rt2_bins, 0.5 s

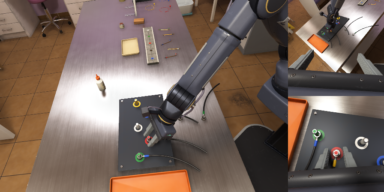R 612 -378 28, 51 -18 -84, -34 -94 0, 34. L 404 6 308, 28 -75 -60, -93 -6 -36, 110. Camera 764 -116 654, -33 -54 -78, -77 63 -11

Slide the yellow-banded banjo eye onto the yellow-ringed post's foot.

0 128 128 128 127 127 128 255 128 128 128 128 128 128 0
